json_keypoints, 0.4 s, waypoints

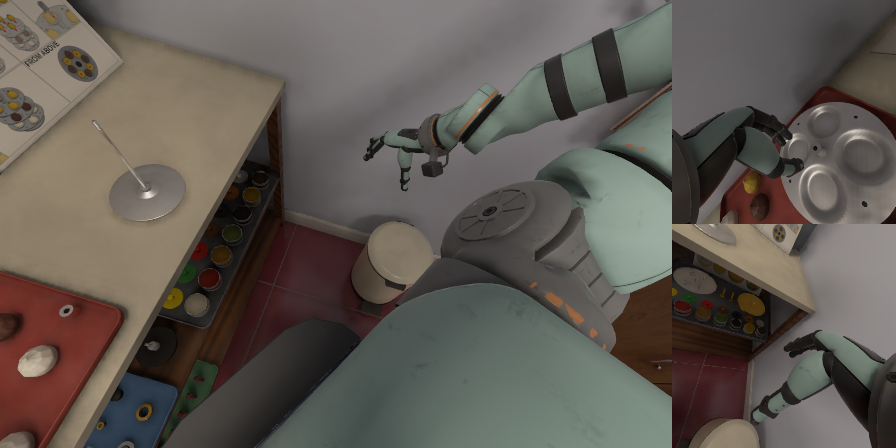R 303 -408 73, -7 7 -100, 100 -2 -7, 81, tips 13 -10 103, 18 89 104, 3 90 105. L 712 429 73, -1 0 -100, -86 -50 1, 29, tips 13 -19 105, 20 -60 105, 5 -60 105. Base. Head -43 53. Camera 151 -51 495, 26 -41 -87, -67 -73 14
{"right": {"points": [311.3, -416.2, 192.3, 253.0, -407.5, 76.2, 353.4, -409.2, 69.3], "thumb": [12.6, -10.3, 103.3], "index": [17.8, 89.0, 104.3], "middle": [3.4, 89.6, 105.3]}, "left": {"points": [713.2, 428.4, 192.9, 691.3, 416.3, 73.1, 733.5, 440.8, 72.8], "thumb": [12.9, -18.8, 104.6], "index": [19.9, -60.0, 105.4], "middle": [5.2, -60.4, 105.1]}, "base": [0.0, 0.0, 0.000], "head": [-0.751, 0.928]}

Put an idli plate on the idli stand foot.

{"right": {"points": [311.7, -416.0, 192.0, 253.4, -407.2, 76.0, 353.7, -409.0, 69.1]}, "left": {"points": [713.8, 426.6, 192.8, 691.8, 414.3, 72.9, 734.3, 439.0, 72.7], "thumb": [12.9, -18.6, 104.7], "index": [19.9, -60.2, 105.4], "middle": [5.2, -60.6, 105.1]}, "base": [0.0, -0.1, 0.000]}
